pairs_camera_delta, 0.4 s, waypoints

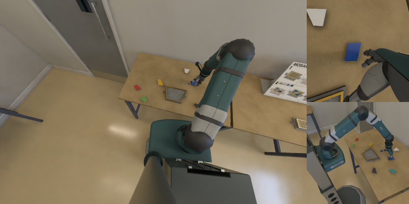R 356 -162 921, -56 52 64, 75 -1 66, 96, tips 15 -12 123, 25 135 106, 4 108 125. Base. Head 5 66. Camera 849, 0 -41 -91

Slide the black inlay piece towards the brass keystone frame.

position x=+4 y=+88 z=-53 rotation rx=-0.3 ry=-12.1 rz=-27.2 thumb thumb_x=+0 thumb_y=+0 thumb_z=+0 index index_x=+0 index_y=+1 index_z=-1 middle middle_x=+0 middle_y=+0 middle_z=+0 | base forward=+0 left=+0 turn_left=+0.0
